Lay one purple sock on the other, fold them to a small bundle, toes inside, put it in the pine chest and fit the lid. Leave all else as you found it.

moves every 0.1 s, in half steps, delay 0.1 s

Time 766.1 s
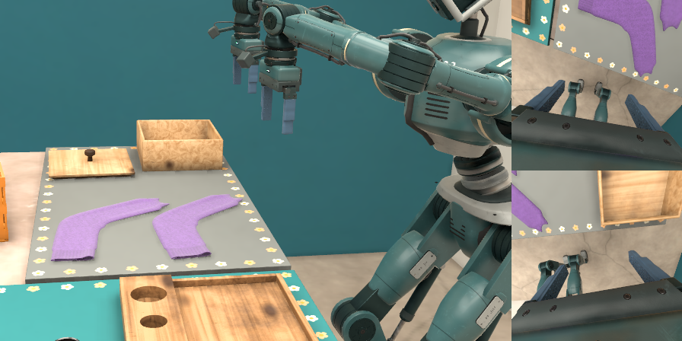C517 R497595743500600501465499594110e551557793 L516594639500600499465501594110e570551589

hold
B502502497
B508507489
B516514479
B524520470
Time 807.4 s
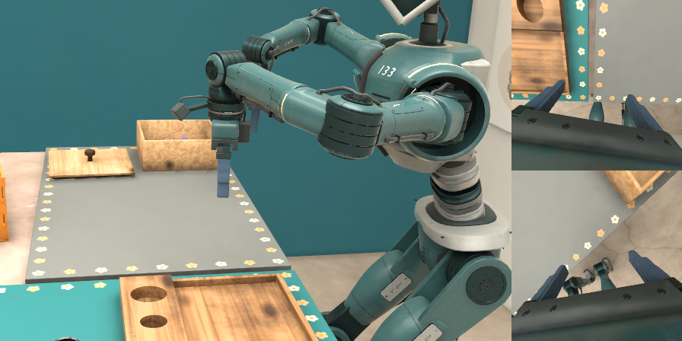C517 R499620715490599503530500595110e548556774 L492611590500600500496500600109e541565534

B499479513
B499477515
B499475516
B499473517
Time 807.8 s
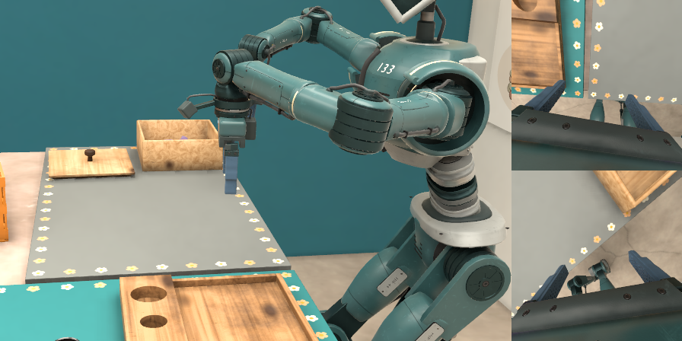C517 R496620720490599503526500597110e544556780 L494611594500600500492500600109e545565539

B499470519
B499469520
B498467521
B498466522
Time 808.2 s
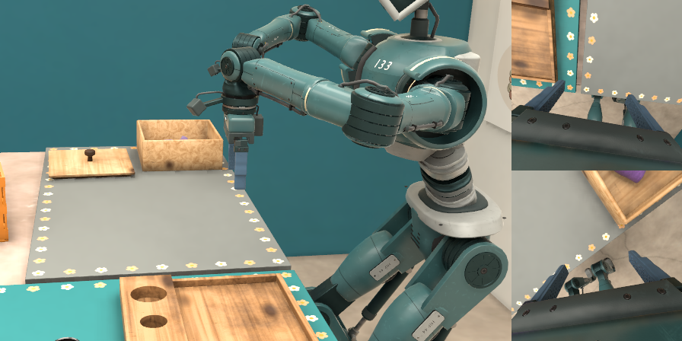C517 R492620727490599503520500598110e536556789 L498611601500600500486500599109e551565549

B498465522
B499463523
B499462524
B498462525
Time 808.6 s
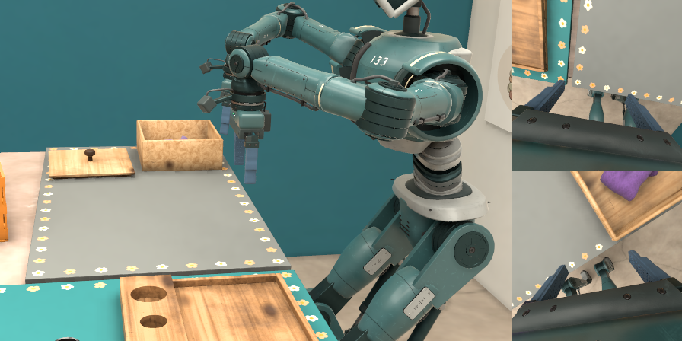C517 R487620735490599502513500599110e527556800 L501611610500600500479500598109e558565561

B498462524
B498461525
B498460525
B498460525
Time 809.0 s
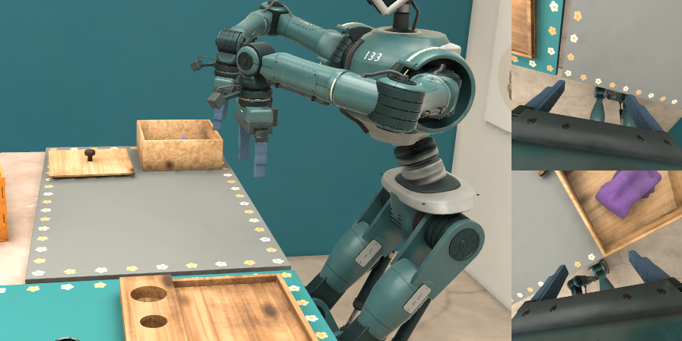C517 R480620744490599501505500600110e513556814 L505611621500600500471500596109e566565579

B499461525
B499461525
B498462524
B498463523
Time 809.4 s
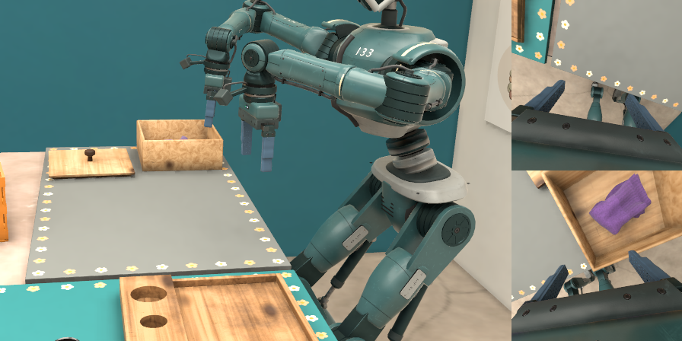C517 R474620751490599500498500600110e503556822 L507611630500600500465500594109e570565590

B499464523
B499465523
B498466522
B498467520
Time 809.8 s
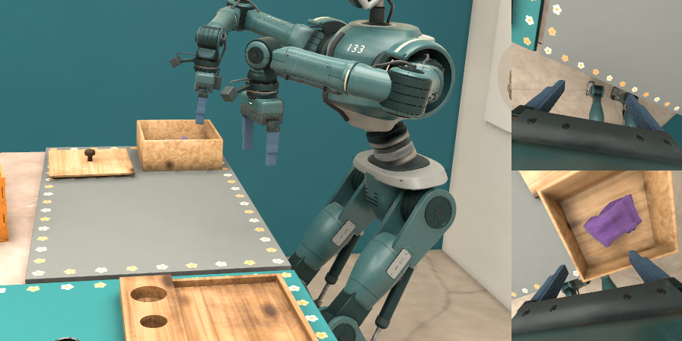C517 R466620759490599499490500600110e488556832 L508611640500600500457500590109e575565608

B499469519
B499471518
B499474517
B498476516
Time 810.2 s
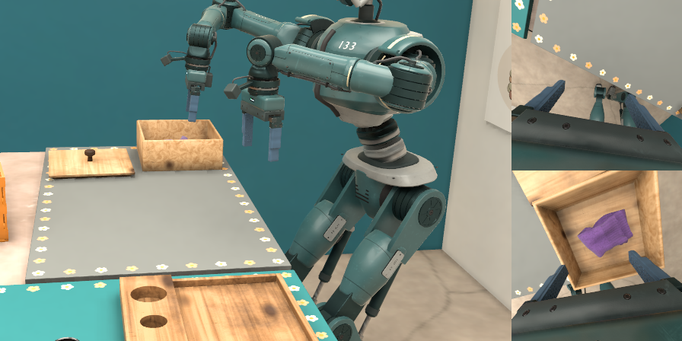C517 R460620764490599499485500599110e480556837 L509611648500600500453500588109e577565617

B498477515
B499479513
B500482511
B499485510
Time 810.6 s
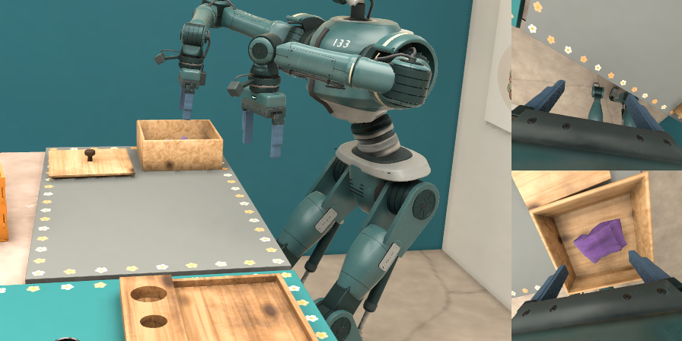C517 R456620767490599498481500598110e472556842 L509611653500600500449500586109e579565626

B499488508
B499490506
B500492505
B500495503
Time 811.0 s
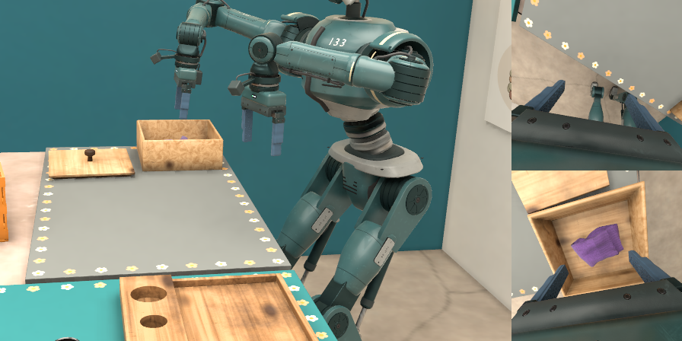C517 R453620769490599498479500598110e466556845 L509611657500600500447500585109e579565632

hold
hold
R478500490
R453500480
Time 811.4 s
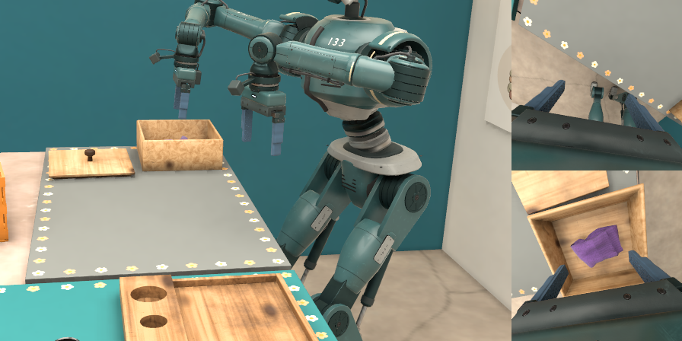C517 R451620768490599498479500598110e465556844 L509611657500600500447500585109e579565633

R431500471
R416500463
R409500461
R405500460e478492439
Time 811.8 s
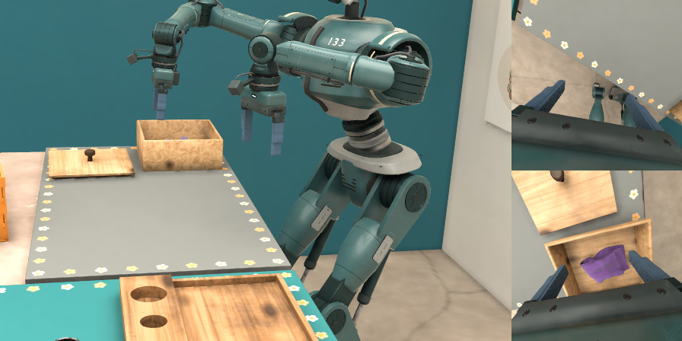C517 R436620762490600498479499598110e462555837 L509611657500600500447500585109e579565633

R405506460e479494433
R407514459
R409528459
R412540462
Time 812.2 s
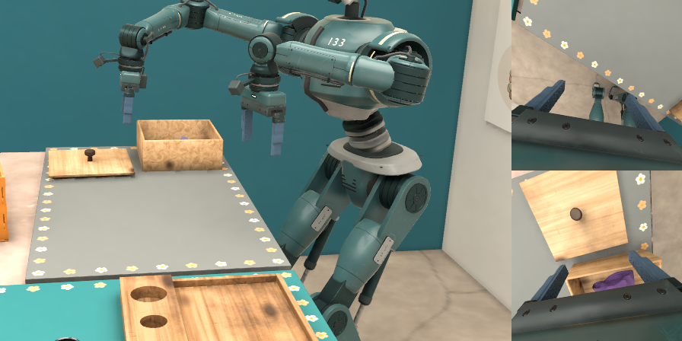C517 R413623752490600499478499598110e456556818 L509611657500600500447500585109e579565633

R421554469498500501500
R429560470
R444552476
R461538482
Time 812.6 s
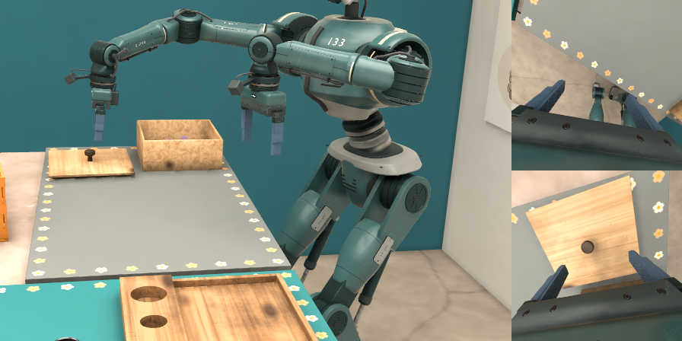C517 R398635746490600498478500598110e454566802 L509611657500600500447500585109e579565633

R479520493
hold
hold
hold
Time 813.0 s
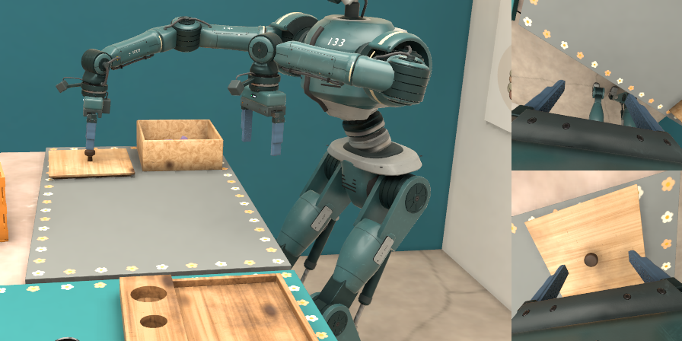C517 R395637745490599498478500598110e454568799 L509611657500600500447500585109e579565633

R500516492500498500500
R501532486500494500500
R504538484500494500500
R502532490500494500500
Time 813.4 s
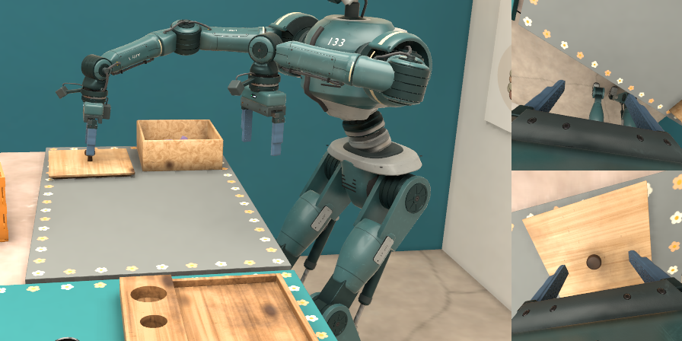C517 R395642743490599497476500597110e454570797 L509611657500600500447500585109e579565633

R501518494
hold
hold
R498504500500500500460
R498510500500500500460
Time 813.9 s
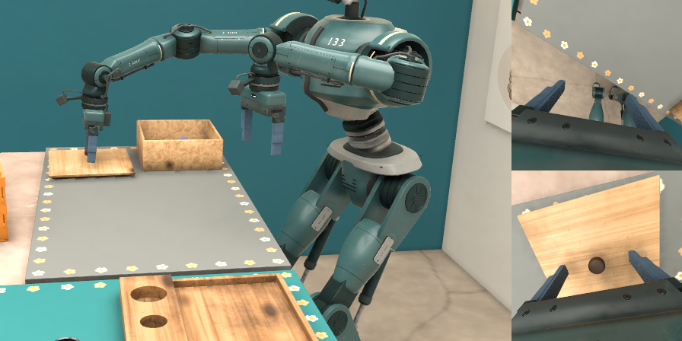C517 R396645742490599497473500596110e454573795 L509611657500600500447500585109e579565633

R500510498500500500460
R500504500
R500502500
R500502500500500500460
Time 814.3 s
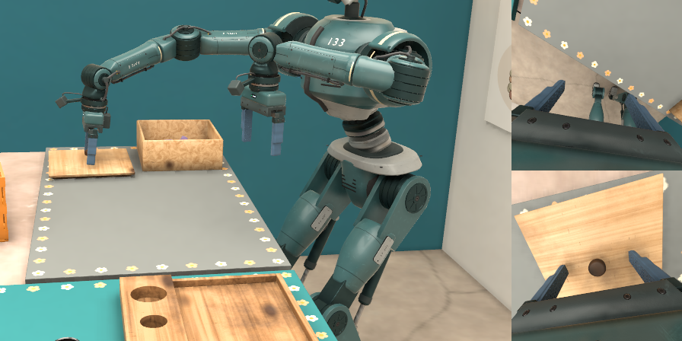C517 R396646742490599497473500596107e454574794 L509611657500600500447500585109e579565633

R500500500500500500460
R500500500500500500460
R500500500500500500460
R500500500500500500460
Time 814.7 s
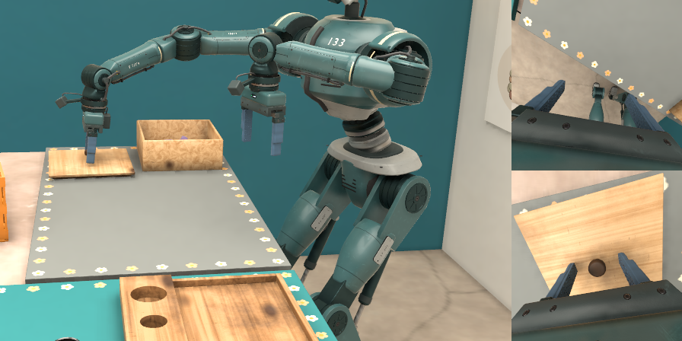C517 R396647742490599497473500596071e454574794 L509611657500600500447500585109e579565633

R500500500500500500460
R500500500500500500460
R500500500500500500460
R500500500500500500465
